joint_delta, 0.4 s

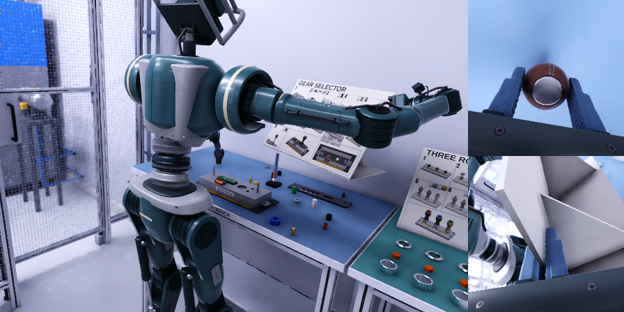R joints 69 80 -57 68 -28 105 -51, 410 -429 376, 4 93 -37, 83 -24 -51, 3. L joints 93 57 -121 103 -95 42 -2, 472 251 71, 21 -24 -95, -75 -66 0, 49. Torso joints 490. Base. Camera -655 -759 540, 74 60 -30, 65 -76 8

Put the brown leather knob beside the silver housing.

R498500500498509500499497 L504576470665453517351490
